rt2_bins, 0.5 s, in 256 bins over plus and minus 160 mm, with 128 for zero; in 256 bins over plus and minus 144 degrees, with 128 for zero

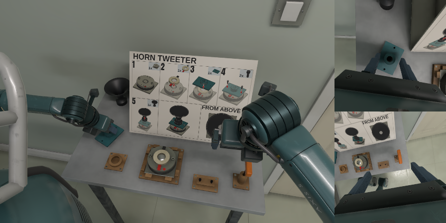R 397 -292 258, 36 8 -93, 25 -97 1, 110. L 446 169 46, 40 1 -92, 3 -100 0, 54. Base. Camera 72 -273 709, 60 30 -74, 40 -91 -5

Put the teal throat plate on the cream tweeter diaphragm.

0 128 128 128 128 128 128 0 128 128 114 128 128 128 129 128 128 128
